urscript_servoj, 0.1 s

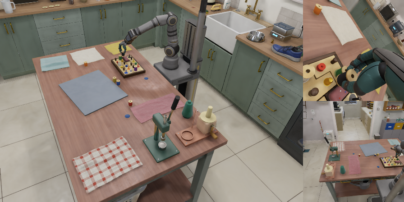R joints 60 0 46 115 -41 51 79, 428 -176 120, 0 0 -100, 33 -94 0, 21, tips 13 23 104, 20 55 105, 6 57 105. Torso joints 522. Base. Camera 1108 1440 1084, -39 -65 -65, -87 49 4
servoj([1.0463, -0.0016, 0.8009, 2.0000, -0.7098, 0.8820, 1.3757])
rq_move(190)
set_thumb([0.013, 0.023, 0.104])
set_index([0.020, 0.055, 0.105])
set_middle([0.006, 0.057, 0.105])
set_torso([0.522])
set_base([0.000, 0.000, 0.0000])

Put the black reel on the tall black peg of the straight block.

servoj([1.0986, -0.1800, 0.6707, 2.1524, -0.5362, 0.7593, 1.1717])
rq_move(237)
set_thumb([0.014, 0.032, 0.101])
set_index([0.019, 0.051, 0.104])
set_middle([0.005, 0.052, 0.103])
